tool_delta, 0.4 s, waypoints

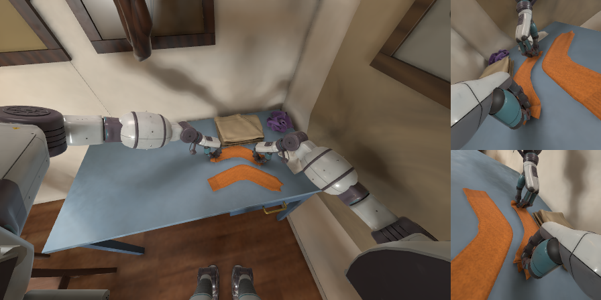R 202 724 490, -1 100 0, -84 0 55, 0, tips 22 56 148, 30 67 151, 6 69 151. L -70 722 523, 0 100 0, -92 0 -39, 0, tips 23 -53 149, 30 -71 153, 7 -68 152. Base. Head 0 52. Camera 1542, 0 79 62, 100 0 0

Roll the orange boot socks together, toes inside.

R499502501500500500500t503515494i499489497m501496499 L500498502500500500500t502484493i499516494m500503499 B500500500 E501500
